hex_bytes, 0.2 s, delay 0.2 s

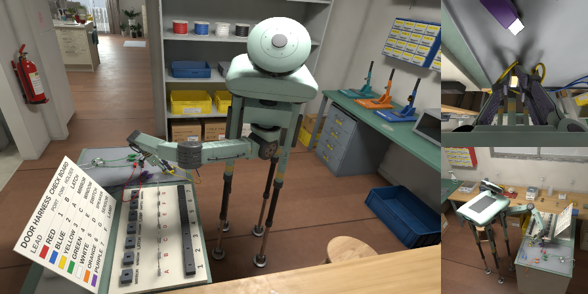R -216 830 1044, 54 83 14, -24 -1 97, 18. Base. Camera 861, 4 54 84, 100 -7 0

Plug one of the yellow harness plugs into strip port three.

803805802800800800FFF800800800
